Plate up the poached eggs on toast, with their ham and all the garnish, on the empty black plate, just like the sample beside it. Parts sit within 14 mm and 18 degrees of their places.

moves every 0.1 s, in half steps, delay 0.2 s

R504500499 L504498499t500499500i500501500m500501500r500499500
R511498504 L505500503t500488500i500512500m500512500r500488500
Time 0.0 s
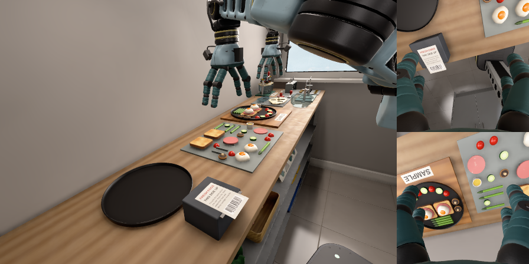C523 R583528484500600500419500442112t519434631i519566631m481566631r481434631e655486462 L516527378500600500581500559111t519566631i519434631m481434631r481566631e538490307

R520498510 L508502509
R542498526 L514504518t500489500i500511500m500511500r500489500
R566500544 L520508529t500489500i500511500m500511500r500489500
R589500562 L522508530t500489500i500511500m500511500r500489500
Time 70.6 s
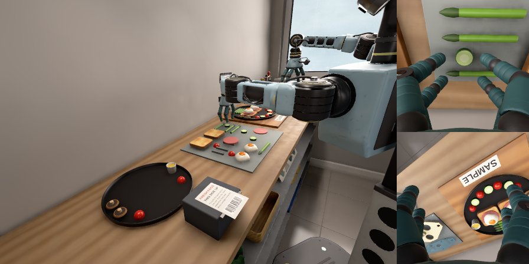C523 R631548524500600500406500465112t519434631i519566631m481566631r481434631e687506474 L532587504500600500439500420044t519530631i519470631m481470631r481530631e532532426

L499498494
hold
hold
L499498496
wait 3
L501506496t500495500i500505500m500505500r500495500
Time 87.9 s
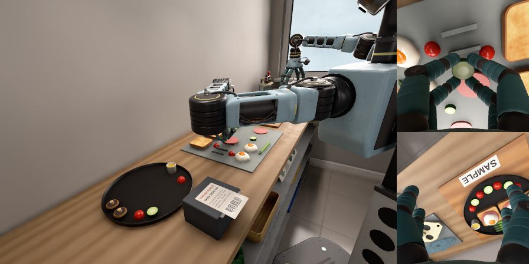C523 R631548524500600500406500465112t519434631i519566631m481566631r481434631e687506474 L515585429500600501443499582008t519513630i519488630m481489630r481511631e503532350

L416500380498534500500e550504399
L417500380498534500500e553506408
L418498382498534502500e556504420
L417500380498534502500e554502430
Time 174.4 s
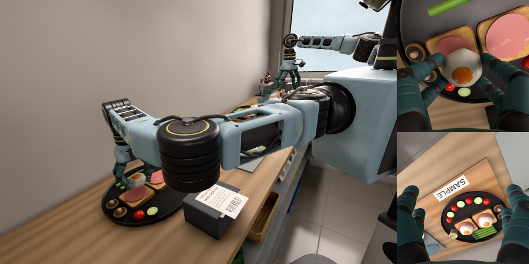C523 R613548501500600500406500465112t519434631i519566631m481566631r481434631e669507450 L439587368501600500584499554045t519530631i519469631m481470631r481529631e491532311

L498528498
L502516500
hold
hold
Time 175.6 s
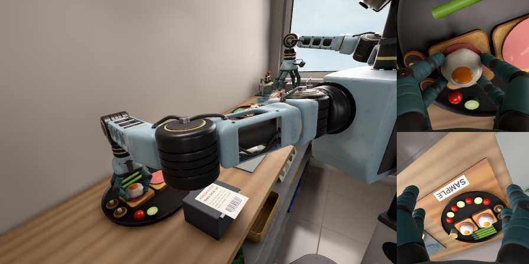C523 R613548501500600500406500465112t519434631i519566631m481566631r481434631e669507450 L438593367500600500584500554045t519530631i519469631m481470631r481529631e491532312

hold
Lt500498500i500502500m500502500r500498500
Lt500501500i500501500m500501500r500501500
Lt500502500i500498500m500498500r500502500
Lt500504500i500496500m500496500r500504500
hold
Li500499500r500504500
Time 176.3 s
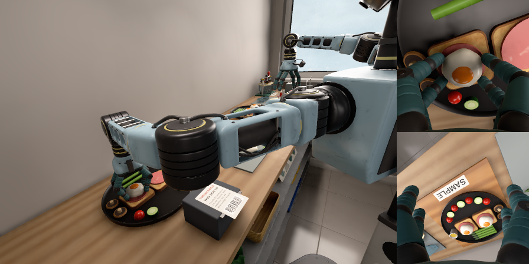C523 R613548501500600500406500465112t519434631i519566631m481566631r481434631e669507450 L438593368500600500584500554048t519532631i519467631m481469631r481531631e491532312

Lr500502500
hold
L502490500
L504478499
L511458504
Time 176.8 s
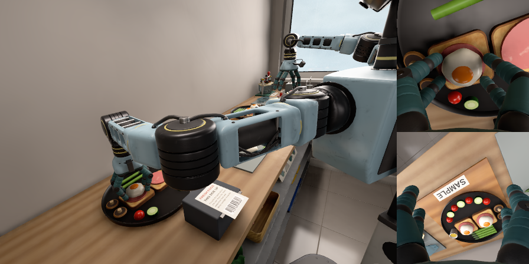C523 R613548501500600500406500465112t519434631i519566631m481566631r481434631e669507450 L438592368500600500584500554052t519534631i519466631m481466631r481534631e491532312

L527440511
L550438527
L582454543
L605474557e501506494
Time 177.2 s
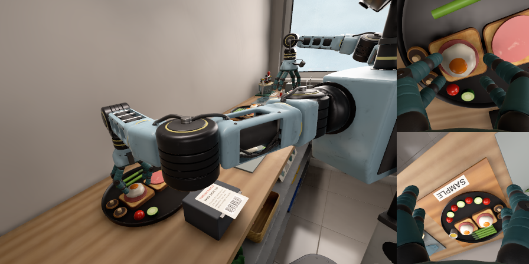C523 R613548501500600500406500465112t519434631i519566631m481566631r481434631e669507450 L442584370500600500584500554052t519534631i519466631m481466631r481534631e492531311

L621488566
L626496569
L628498571
L628500571
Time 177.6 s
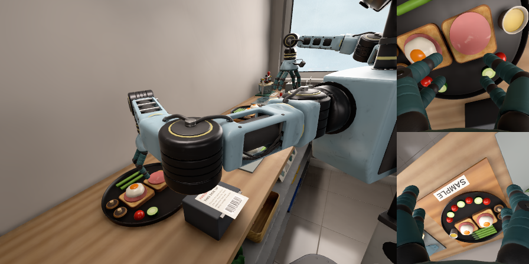C523 R613548501500600500406500465112t519434631i519566631m481566631r481434631e669507450 L460581380499600500584501554052t519534631i519466631m481466631r481534631e492532310

L628500571
L628500571
L628500571
L630500570
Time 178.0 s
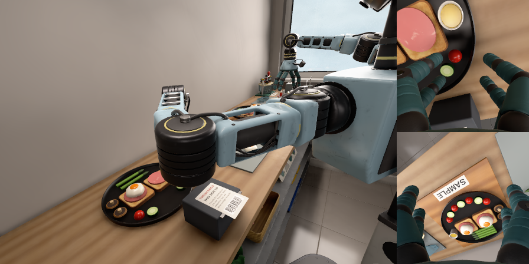C523 R613548501500600500406500465112t519434631i519566631m481566631r481434631e669507450 L481581392499600500584501554052t519534631i519466631m481466631r481534631e489532316

L630500570
L630498570
Re498502500 L628500571e477502614
L628500571
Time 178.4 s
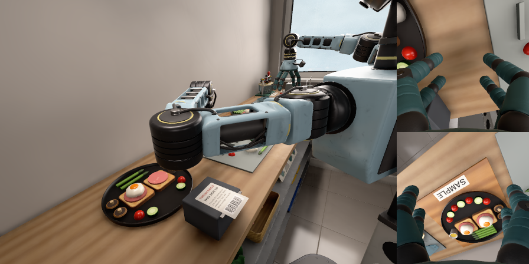C523 R613548501500600500406500465112t519434631i519566631m481566631r481434631e669506450 L503581404499600500584501554052t519534631i519466631m481466631r481534631e484532330

L628500571
L628502569
L623508568
L616516563
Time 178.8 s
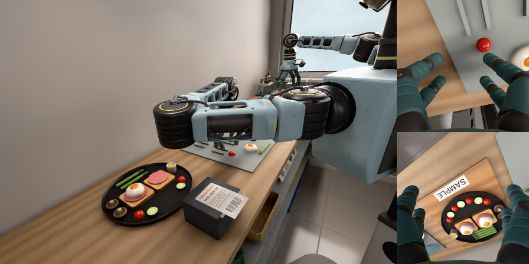C523 R613548501500600500406500465112t519434631i519566631m481566631r481434631e669507450 L524581416499600500584501554052t519534631i519466631m481466631r481534631e483532352

L607526559
L591528548
L568524536
L543516520
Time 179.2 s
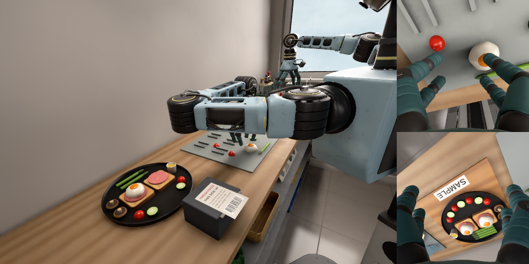C523 R613548501500600500406500465112t519434631i519566631m481566631r481434631e669507450 L542585426499600499584501554052t519534631i519466631m481466631r481534631e488534372

L522508510
hold
hold
hold
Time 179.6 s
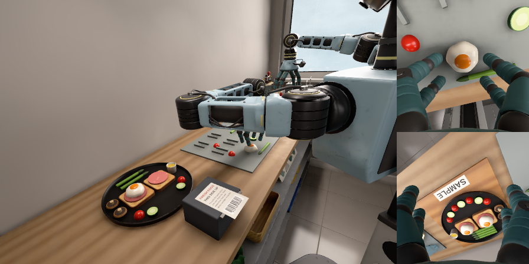C523 R613548501500600500406500465112t519434631i519566631m481566631r481434631e669507450 L547587429500600500584500554052t519534631i519466631m481466631r481534631e491535378

hold
hold
L499500496
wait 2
L500500498
hold
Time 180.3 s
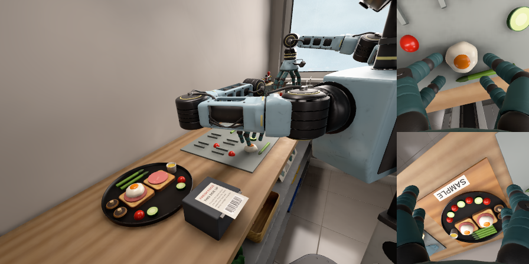C523 R613548501500600500406500465112t519434631i519566631m481566631r481434631e669507450 L547587429500600500584500554052t519534631i519466631m481466631r481534631e490535377

hold
L500510498t500502500i500498500m500498500r500502500
L500522498
L500536498m500498500r500502500
L500542498
L500542498
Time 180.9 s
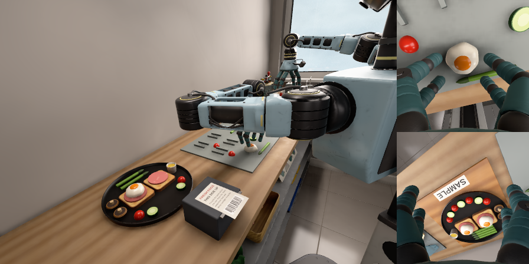C523 R613548501500600500406500465112t519434631i519566631m481566631r481434631e669507450 L547589429500600500584500554054t519535631i519465631m481465631r481535631e490537377

L502534498e500506500
L502522498
hold
hold
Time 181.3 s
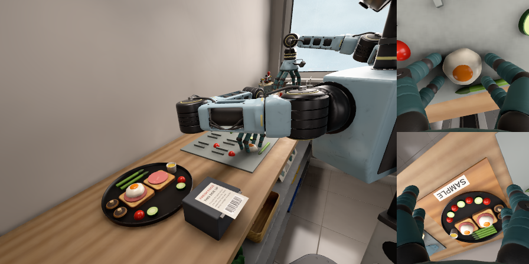C523 R613548501500600500406500465112t519434631i519566631m481566631r481434631e669506450 L547596429500600500584500554055t519536631i519464631m481465631r481535631e490538377

Lr500501500
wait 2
Lt500495500i500505500m500505500r500495500
hold
Lt500495500
Lt500495500i500505500m500505500r500495500
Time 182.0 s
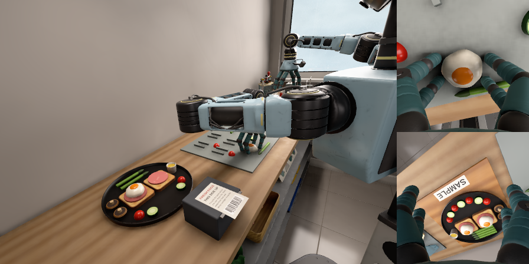C523 R613548501500600500406500465112t519434631i519566631m481566631r481434631e669507450 L547597429500600500584500554052t519534631i519465631m481466631r481534631e490538377

Lt500495500i500505500m500505500r500495500
Lt500495500i500505500m500505500r500495500
Lt500500499i500500499m500499500r500498500
Lt500496499i500505499m500505499r500495499
hold
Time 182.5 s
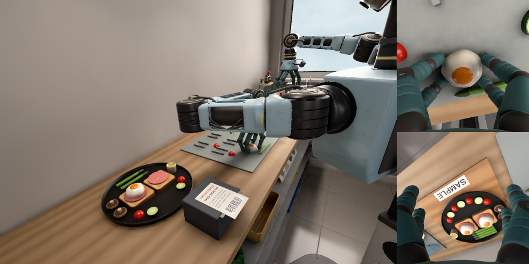C523 R613548501500600500406500465112t519434631i519566631m481566631r481434631e669507450 L547597429500600500584500554045t519530631i519469631m481470631r481530631e490538377

hold
L499494496
L500482498t500497500
L497464496
L493446495
L479436488500502500500
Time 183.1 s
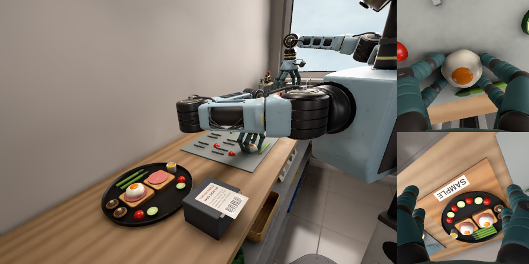C523 R613548501500600500406500465112t519434631i519566631m481566631r481434631e669507450 L547595429500600500584500554044t519529631i519469631m481470631r481529631e490537377

L459434477500506500500
L432444466500512500500
L406462455500516500500
L387480444498518500500
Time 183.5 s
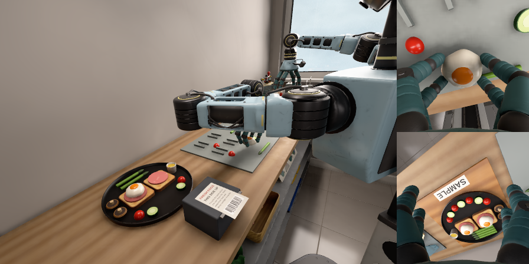C523 R613548501500600500406500465112t519434631i519566631m481566631r481434631e669506450 L542585427500600500585500552044t519529631i519469631m481470631r481529631e487533371

L376492439498520500500
L372498437498520502500
L370500438498520502500
L370500438500520502500
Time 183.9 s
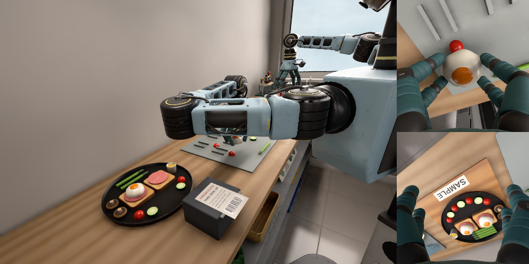C523 R613548501500600500406500465112t519434631i519566631m481566631r481434631e669507450 L523581418501600500590499543044t519529631i519469631m481470631r481529631e483533350

L370500438500522502500
L369500436500522502500
L369500436498522502500
L369498436498520502500
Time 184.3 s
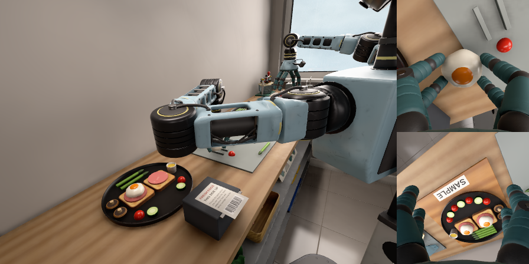C523 R613548501500600500406500465112t519434631i519566631m481566631r481434631e669507450 L501582408501600501595499531044t519529631i519469631m481470631r481529631e484532331

L370498438498520502500
L372498437498520502500
L372500437498520502500
L378506440498520502500e506504480
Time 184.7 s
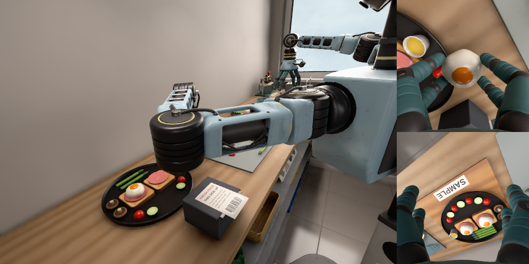C523 R613548501500600500406500465112t519434631i519566631m481566631r481434631e669507450 L479581398501600500598499519044t519529631i519469631m481470631r481529631e487532321

L390520446500518502500e502506491
L414534458500514502500
L443546470500510502500
L470550483
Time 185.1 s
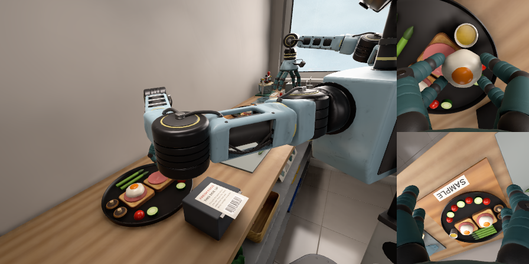C523 R613548501500600500406500465112t519434631i519566631m481566631r481434631e669507450 L458583388501600500600499508044t519529631i519469631m481470631r481529631e488532318

L488546492
L497532496
L500516498
hold
